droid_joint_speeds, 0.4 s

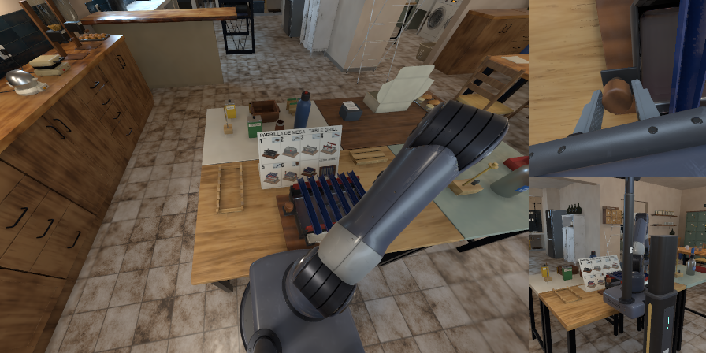R joints 54 47 81 0 52 115, 351 -397 145, 0 1 -100, -19 98 1, 39. Torso joints 534. Base. Head -8 52. Camera 15 142 793, 61 -8 -79, -14 -99 0

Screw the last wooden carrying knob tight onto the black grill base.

[0.00, 0.01, -0.01, 0.00, 0.01, -0.52, 0.55, 0.000, 0.000, 0.000, 0.000, 0.00, 0.00]
